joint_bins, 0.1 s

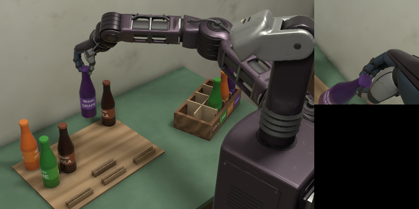R joints 103 23 -101 63 73 -59 44, 695 -104 290, 10 -3 -99, 99 6 10, 16, tips 12 26 104, 20 54 105, 5 54 104, -8 34 48, -18 34 44. Torso joints 696. Base. Camera -159 553 915, 54 -62 -58, -75 -67 1

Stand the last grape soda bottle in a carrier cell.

132 141 122 140 127 129 136 3 128 128 128 128 128 128 128 128 128 128 128 128 128 128 128 129 128 128 128
